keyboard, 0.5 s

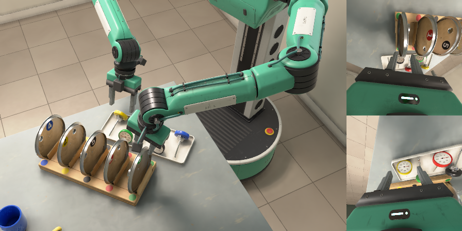R -171 1025 887, -14 95 -29, 90 0 -43, 70. L -75 924 641, -17 98 9, -85 -19 49, 36. Camera 1095, 1 77 63, 100 -1 0

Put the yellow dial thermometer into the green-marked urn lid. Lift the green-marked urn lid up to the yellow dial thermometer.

R> a6 f34 s10 L> a5 f34 w3 x1
